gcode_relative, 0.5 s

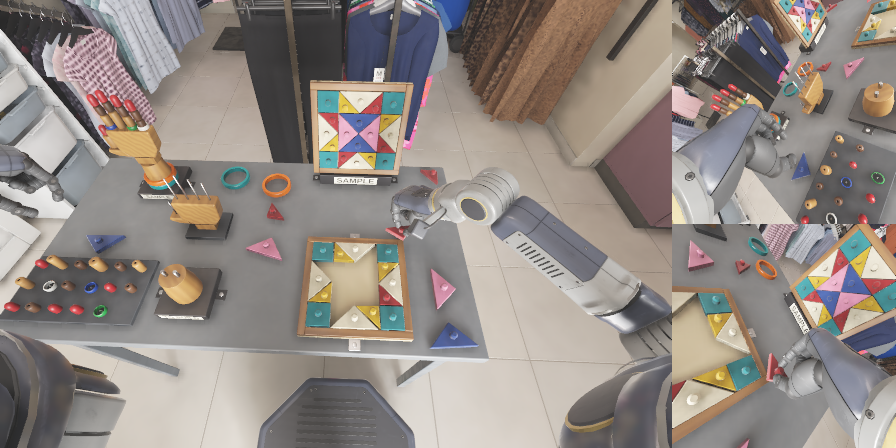R 480 -134 77, 0 0 -100, 81 59 0, 3, tips 15 33 124, 16 58 125, 6 44 67, -10 41 60, -21 41 54. L 411 528 221, 0 0 -100, -82 58 0, 14, tips 15 -27 124, 15 -68 125, 7 -44 74, -10 -40 66, -21 -39 59. Base. Head 2 55. Camera 105 4 618, 57 2 -82, 3 -100 0

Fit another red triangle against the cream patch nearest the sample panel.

T1 G91 G1 X-38.1 Y55.4 Z-5.8 A0.1 B0.3 C28.4 S0.0
T1 M100 (thumb) 0.8 -0.1 0.0
T1 M100 (index) 0.5 -0.5 0.1
